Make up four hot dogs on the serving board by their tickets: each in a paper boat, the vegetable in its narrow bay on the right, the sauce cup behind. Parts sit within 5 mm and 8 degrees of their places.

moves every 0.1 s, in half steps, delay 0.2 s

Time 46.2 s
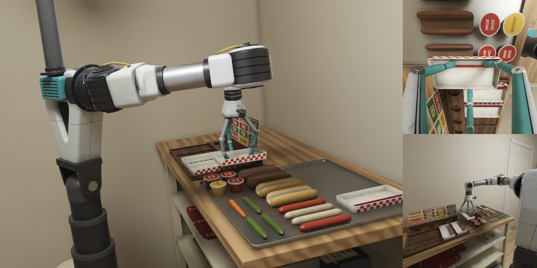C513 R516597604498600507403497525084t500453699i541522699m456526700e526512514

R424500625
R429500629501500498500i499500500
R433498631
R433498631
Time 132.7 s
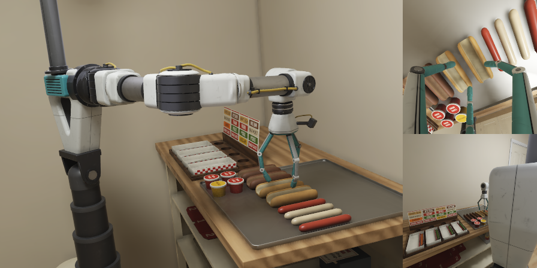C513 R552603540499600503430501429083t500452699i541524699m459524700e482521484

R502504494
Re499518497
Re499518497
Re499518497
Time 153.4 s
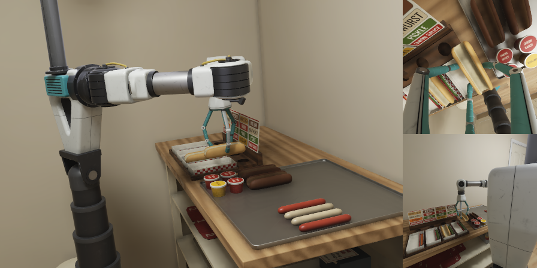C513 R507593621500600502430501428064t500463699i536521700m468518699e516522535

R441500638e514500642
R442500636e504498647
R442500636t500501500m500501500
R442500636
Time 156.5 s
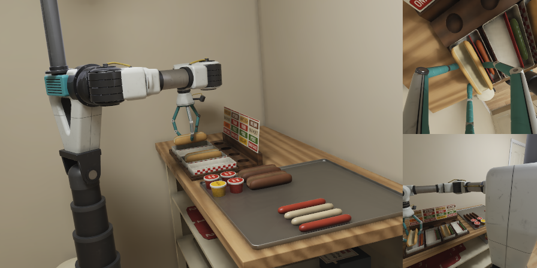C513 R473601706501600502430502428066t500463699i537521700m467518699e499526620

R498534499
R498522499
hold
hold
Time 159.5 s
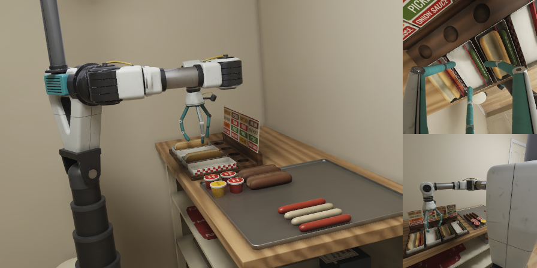C513 R488597670501600503430503428083t500453699i542524699m458524699e517523584

R548498362
R551500361499500502500
R550500363
R551500361
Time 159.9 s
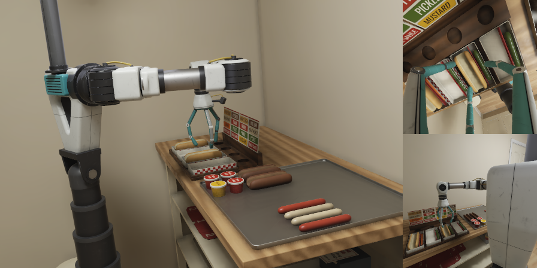C513 R496597647501600503430503428083t500453699i542524699m458524699e520523560

R551498361
R551498361
R555498362
R558498366
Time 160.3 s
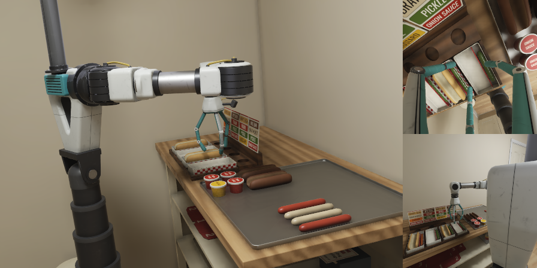C513 R505598625500600503430502428083t500453699i542524699m458524699e516523535

R561500367
R568500372499500502500
R576500375
R587500383
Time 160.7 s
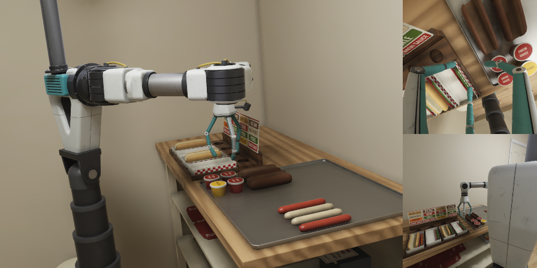C513 R515598603500600503430502428083t500453699i542524699m458524699e507523513

R597500396
R601506410
R597512426
R579520444
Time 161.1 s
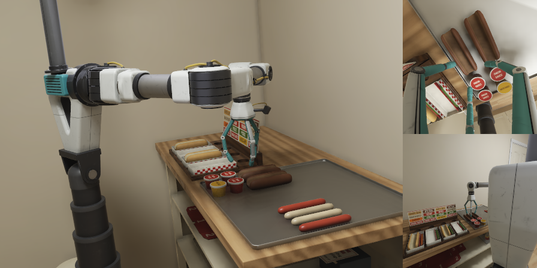C513 R530598585499600503430501428083t500453699i542524699m458524699e499522500

R553526462
R529524479
R512518490
R504510495
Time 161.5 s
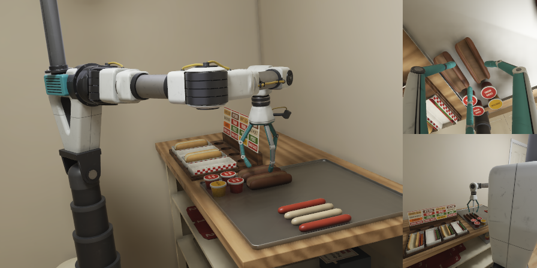C513 R541602577499600503430501428083t500453699i542524699m458524699e498522499

R501506498
hold
hold
hold
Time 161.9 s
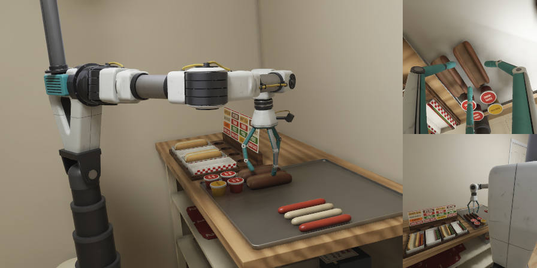C513 R542604577499600503430501428083t500453699i542524699m458524699e498522499

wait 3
R497496501
hold
hold
R496508500
R496518500
R496528500
R497530501
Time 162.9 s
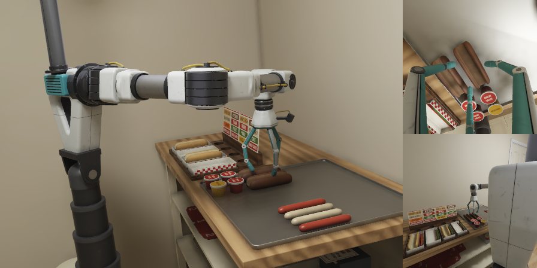C513 R542605577499600503430501428083t500453699i542524699m458524699e498522499

R498528499
R498522499
R496514499
hold
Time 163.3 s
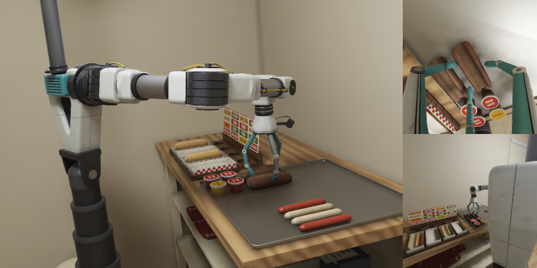C513 R542610577499600503430501428083t500453699i542524699m458524699e498523499

hold
hold
hold
Rt500505500i496498500m504497500
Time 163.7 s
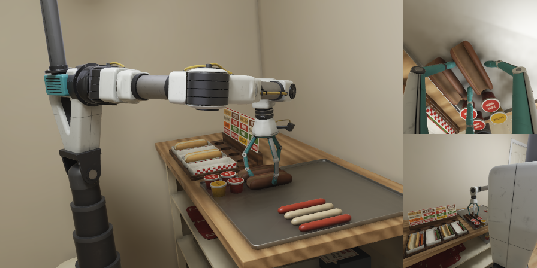C513 R542612577499600503430501428083t500453699i542524699m458524699e498523499

hold
Rt500505500i496498500m504498500
Rt500505500i496498500m504498500
Rm504498500
Ri495497500m505498500
Rt500505499i490494499m508496499
Rt500505499
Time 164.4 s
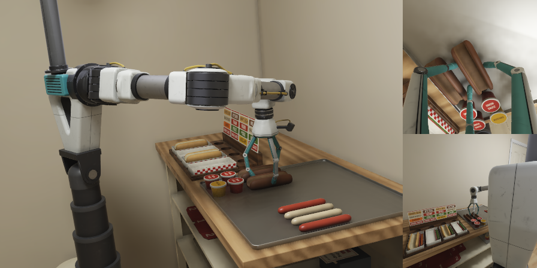C513 R542612577499600503430501428071t500460699i538522699m464520700e498523499

R497490501t500507499i489493499m509496499
R497478501t500507499i489492498m507498499
R497460501m507499499
R497442501t500504500i491494499m506501499
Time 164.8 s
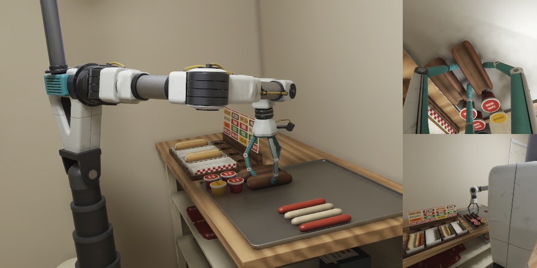C513 R542611577499600503430501428065t500463699i537521699m467517699e498523499

R496430500t500503500i493495499m505502500
R496426500t500501500i494495499m503502500
R496438500500502500500i495497500m501499500
R497458501t500499500i496498500m500499500
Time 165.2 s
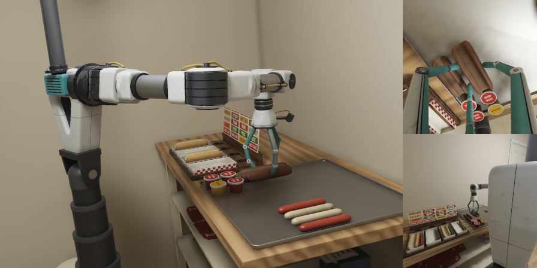C513 R542601577499600503430502428065t500463699i537521699m468519699e497522498

Ri497499500
R498492499500500500500m500501500
Rt500501500
Rt500502500i496497499m502501499
